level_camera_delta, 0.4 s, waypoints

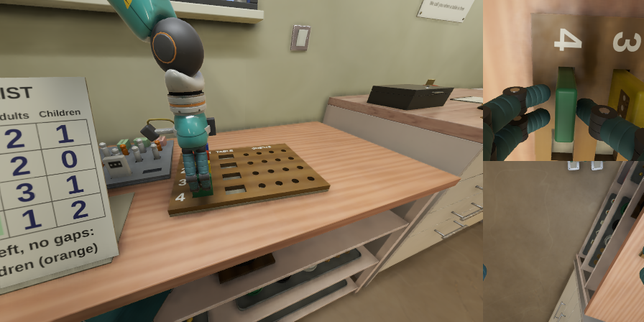R 284 -235 -82, 0 100 0, -70 0 72, 126, tips 0 -75 146, 12 74 147, -12 74 147. L -88 214 283, 2 100 -1, -20 1 98, 20, tips 0 18 145, 12 -19 146, -12 -19 147. Base. Head 46 30. Camera 1059, 0 51 86, 100 0 0

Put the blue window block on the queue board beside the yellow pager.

R500500500 L500469500501500500501t500502500i500501500m500499500 B500500500
